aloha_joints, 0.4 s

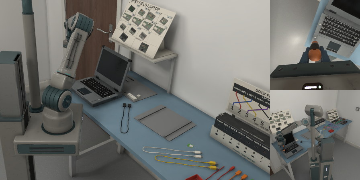R joints -58 36 45 88 -29 67 -134, 88 553 206, 4 2 -100, 89 -46 2, 31. Torso joints 490. Base. Camera 261 -1290 1013, 11 87 -48, 99 -9 8
[-1.017, 0.626, 0.779, 1.528, -0.506, 1.169, -2.334, 0.28, 0.490, 0.000, 0.000, 0.000]

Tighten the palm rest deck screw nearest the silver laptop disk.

[-1.084, 0.616, 0.680, 1.520, -0.457, 1.150, -1.962, 0.20, 0.490, 0.000, 0.000, 0.000]
